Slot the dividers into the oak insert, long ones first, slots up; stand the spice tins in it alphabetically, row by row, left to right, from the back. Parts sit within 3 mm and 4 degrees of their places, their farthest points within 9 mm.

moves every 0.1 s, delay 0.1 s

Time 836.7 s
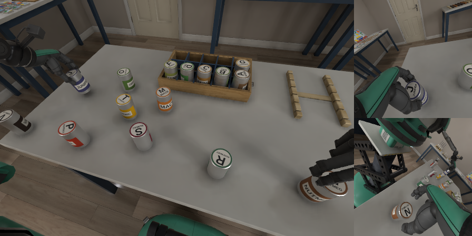C552 R575583275500600499400500503075t515502624i524591626m507591626r490540566l479539559e624535198 L405586370529595507523500403044t515485624i524427626m506426625r490460564l479461558e375530261 E517543

L545469504500498500500r500500497l501500497
L549472504500498500500
L550475504500497500500r500500497l500500498
L553481505500497500500l500500498
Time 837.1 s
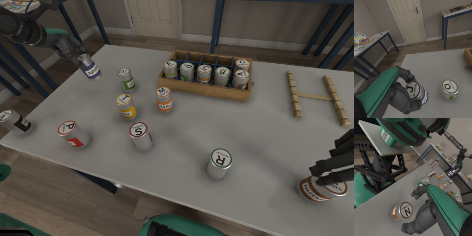C552 R575583275499600499400500503075t515502624i524591626m507591626r490540566l479539559e624535198 L424573372528596509527501404043t515485625i524428625m506427625r490460561l479461555e377533270 E517543

L555489505500497500500
L556495505499497500500r500499498l500499498
L556496505500498500500e523512539
L556497505500498500500e527509539
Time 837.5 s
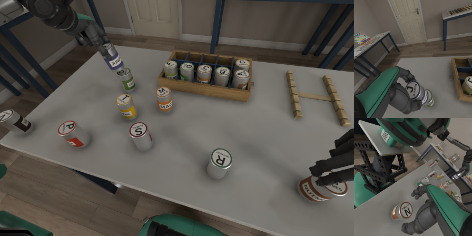C552 R575583275500600499400500503075t515502624i524591626m507591626r490540566l479539559e624535198 L447569374528596509531500405043t515485625i524428625m506427625r490459558l479460553e385539286 E517543

L556497504500497500500r500499498l500499499e531509539
L556498504500497500500e535510538
L556497505500497500500e538508536
L556498505500497499500r499498499l500499499e541505533
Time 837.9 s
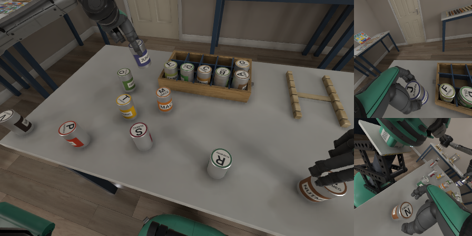C552 R575583275499600499400500503075t515502624i524591626m507591626r490540566l479539559e624535199 L471568376527596510535500406043t515485625i524428625m506427625r490458556l478459551e400543302 E517543

L556499505500497500500
L556498505501497500500
L556500504501497500500
L556499505500497499500
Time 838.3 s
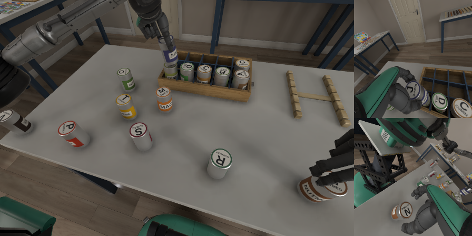C552 R575583275500600499400500503075t515502624i524591626m507591626r490540566l479539559e624535198 L495567378527596512539500408043t515485625i524428625m506427625r489457555l478458551e421544314 E517543

L555499505500497500500e552495515
L555499504500497500500e553492511
L556498504501497500500e555492507
L555499504501497499500e556492503
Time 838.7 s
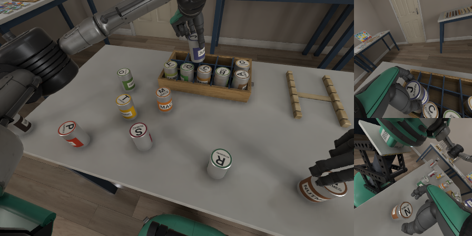C552 R575583275500600499400500503075t515502624i524591626m507591626r490540566l479539559e624535199 L519567380526596512544500410043t515485625i524428625m506427625r489457555l478458550e444542319 E517543

L551500504
L540499504500498499500
L527499503
L513499501501499500500
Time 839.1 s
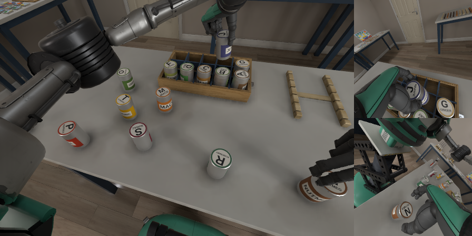C552 R575583275499600499400499503075t515502624i524591626m507591626r490540566l479539559e624535198 L539567382526596513547500412043t515485625i524428625m506427625r489457555l478458550e463539317 E517543

hold
hold
hold
L500499500
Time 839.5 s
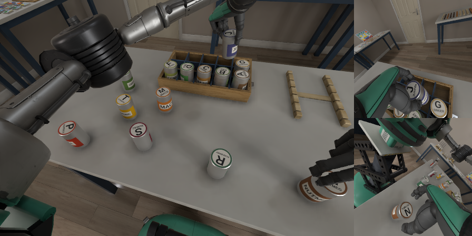C552 R575583275499600499400499503075t515502624i524591626m507591626r490540566l479539559e624535198 L541567382526596514547501412043t515485625i524428625m506427625r489457555l478458550e464539317 E517543

hold
L500499500499500501500
L500500501497500504500
L501503502496500506500
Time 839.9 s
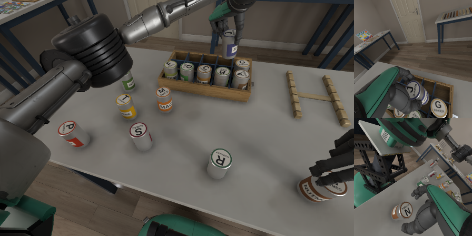C552 R575583275499600499400499503075t515502624i524591626m507591626r490540566l479539559e624535198 L541567382523596512547500412043t515485625i524428625m506427625r489457555l478458550e466538317 E517543

L501509502495500507500
L501521501496500506500
L500537501
L500545500500500501500
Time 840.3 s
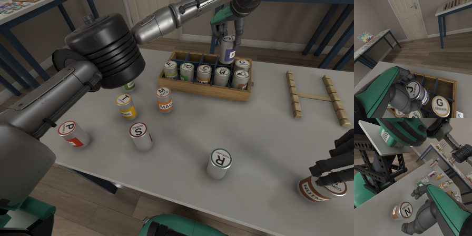C552 R575583275499600499400499503075t515502624i524591626m507591626r490540566l479539559e624535199 L541577383516599507547499412043t515485625i524428625m506427625r489457555l478458550e471540315 E517543

L499543500t500484498
L500532500
L500522500e499507499
L500512499
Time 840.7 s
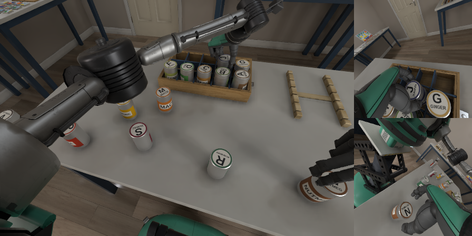C552 R575583275499600499400499503075t515502624i524591626m507591626r490540566l479539559e624535198 L541592383515599507547499412043t514485625i524428625m506427625r489457555l478458550e470547314 E517543

hold
hold
L499501500500500501500
L500501500500500502500
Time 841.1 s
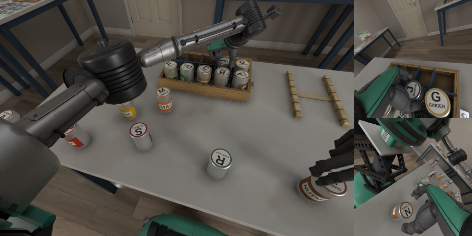C552 R575583275499600499400499503075t515502624i524591626m507591626r490540566l479539559e624535199 L541592383515599508547500412043t515485625i524428625m506427625r489457555l478458550e470547314 E517543

L500503500500500503500
L499504500
L498504499
L498504500499500501500
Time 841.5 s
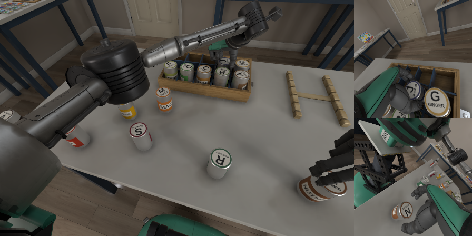C552 R575583275499600499400499503075t515502624i524591626m507591626r490540566l479539559e624535199 L541593383513599508547501412043t515485625i524428625m506427625r489457555l478458550e471547314 E517543

hold
hold
L499504500t500488498i499505499m500506498
Lt500496500i500502500m500502500
L499505500t500501500i500499500m500499500
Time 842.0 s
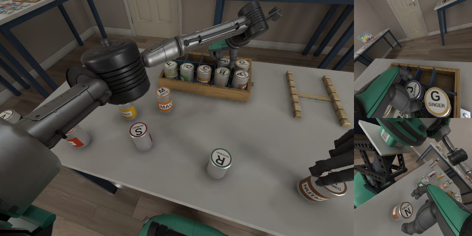C552 R575583275499600499400499503075t515502624i524591626m507591626r490540566l479539559e624535199 L541593383512599508547501412043t515486624i524428625m506427625r489457555l478458550e472547314 E517543

Lt500501500
Lt500501500i500498500m500498500
L500498500t500502500i500498500m500497500
L499491500t500505500i500493500m500492500r500501501l500501501
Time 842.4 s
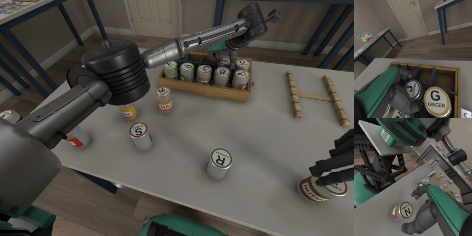C552 R575583275499600499400499503075t515502624i524591626m507591626r490540566l479539559e624535198 L541594383512599507547501412048t515488625i524426625m506426625r489457555l478458550e472547314 E517543

L499482499t500509500i500487500m500488500r500501502l501503503
L496475497500501500500t500510500i500485500m500486500r500502506l500501504
L490473493501504499500t500506500r500501504l501502504
L477480486501509498500t500502500r500501507l501501506
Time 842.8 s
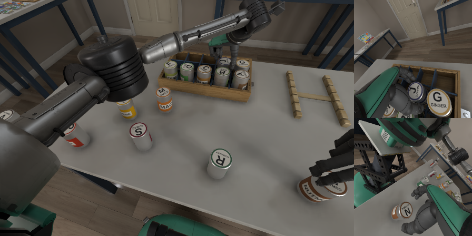C552 R575583275499600499400499503075t515502624i524591626m507591626r490540566l479539559e624535198 L539586382512599507546501411071t515498625i524411625m506412625r490459560l478460554e467544316 E517543

L465490478501514498500l501501504e436506511
L456497473500517497500r500501504l500499503e425508505
L452500470500519496500l500500501e421509496
L451500468500520496500e422507487
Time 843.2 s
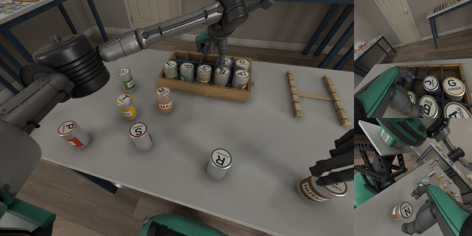C552 R575583275499600499400499503075t515502624i524591626m507591626r490540566l479539559e624535198 L525582372518598506527501404075t515498625i524409625m506409625r490460565l478461559e438547318 E517543

L451500467500520497500
L451500467499520497500
L452501468499520496500
L452502469499519496500
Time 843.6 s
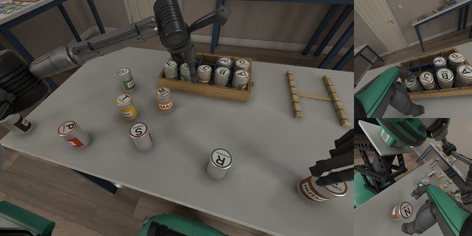C552 R575583275499600499400499503075t515502624i524591626m507591626r490540566l479539559e624535198 L504582359524597501498501400075t515498625i524409625m506409625r490460566l478461559e407548306 E517543

L454503471499519496500
L464502477498515497500
L475501483498511498500
L487501491499506499500
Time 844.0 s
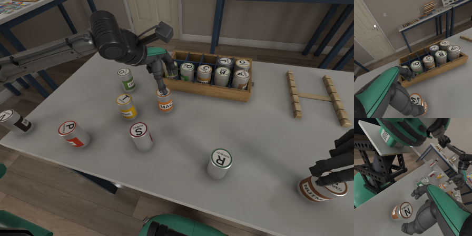C552 R575583275499600499400499503075t515502624i524591626m507591626r490540566l479539559e625535199 L488582348528596494475501403075t515498625i524409625m506409625r490460566l478461559e389543290 E517543

hold
hold
hold
L499506501t500499500i499503500m500502500
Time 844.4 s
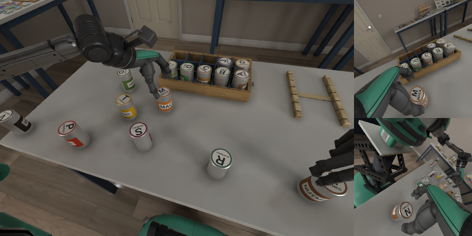C552 R575583275499600499400499503075t515502624i524591626m507591626r490540566l479539559e624535198 L485583346528596492471501404075t515498625i524409625m506409625r490460566l478461559e387543288 E517543

L499513501t500496500i499505500m500505500
L500520500i500505500m500505500
L500523500t500496500i500505500m500505500
L500521500t500497500i500505500m500505500
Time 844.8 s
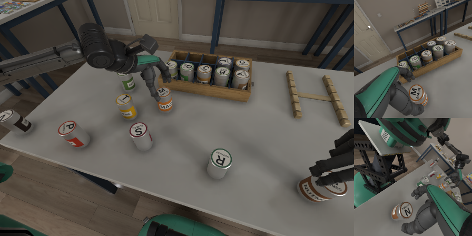C552 R575583275499600499400499503075t515502624i524591626m507591626r490540566l479539559e624535199 L485589346528596492471501404066t515495625i524414625m506413625r490460566l478461559e387545288 E517543

L500515500t500497500i500505500m500505500
L500507500t500497500i500505500m500505500
Lt500496500i500505500m500505500
Lt500496500i500505500m500505500
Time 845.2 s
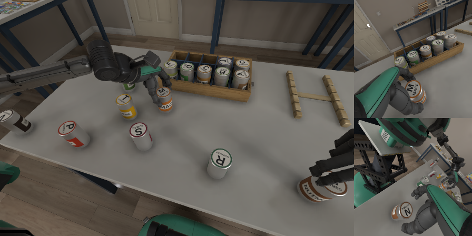C552 R575583275499600499400499503075t515502624i524591626m507591626r490540566l479539559e624535198 L485594346528596492471501404057t515492625i524420625m506420625r490460566l478461559e387546288 E517543

Lt500496500i500505500m500505500
Lt500496500i500505500m500505500
Lt500496500i500505500m500505500
Lt500495500i500505500m500505500
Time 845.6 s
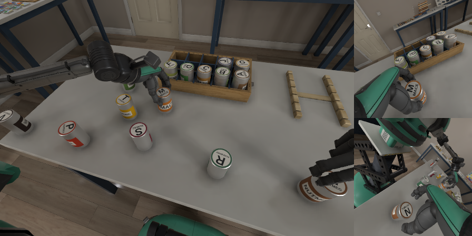C552 R575583275499600499400499503075t515502624i524591626m507591626r490540566l479539559e624535198 L485594346528596492471501404047t515487625i524426625m506425625r490460566l478461559e387546288 E517543

Lt500496500i500501500m500501500
Lt500490499i500503499m500503499r500499498l501499499
L500498500t501484498i499505499m500505498r500500497l501499497
L500491500i499506499m500506498
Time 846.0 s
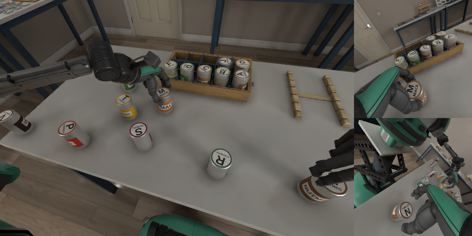C552 R575583275499600499400499503075t515502624i524591626m507591626r490540566l479539559e624535198 L485594346528596492471501404044t515486625i524427625m506426625r490460564l479460558e387546288 E517543

L501482502t501484498i499509499m500509498r500500497l501500498
L506471507500497500500r500500497l501499498e507494510
L513463513500493500500l500500498
L521460520500488500500i499508498r500500497l500500498
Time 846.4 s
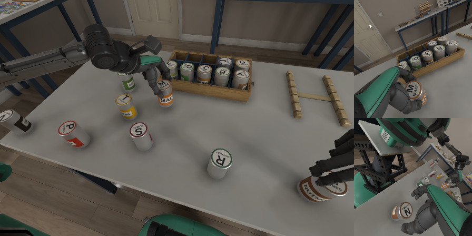C552 R575583275500600499400500503075t515502624i524591626m507591626r490540566l479539559e624535199 L488583350529596494476501403043t515486625i524428626m506427626r490460561l479460555e390544292 E517543

L526462525500485500500l500500498
L530466529500484500500
L531472531500483500500r500499498l500499498
L532483531500482500500e549495532
